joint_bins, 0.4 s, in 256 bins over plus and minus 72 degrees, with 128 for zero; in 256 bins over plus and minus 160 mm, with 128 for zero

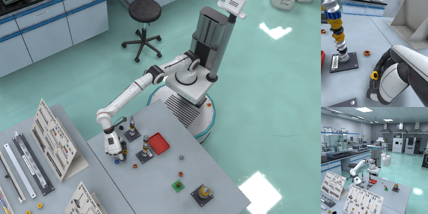R joints 10 66 41 22 83 -80, 815 54 1, -27 32 -91, 77 64 0, 12, tips 24 42 154, 25 88 156, 9 61 102, -14 57 91, -30 55 82. Torso joints 374. Base. Camera 1403 615 1805, -47 -28 -84, -61 79 8

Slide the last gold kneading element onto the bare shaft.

128 126 127 126 131 129 0 128 130 128 128 126 128 128 128 124 128 128 124 128 129 125 128 128 128 128
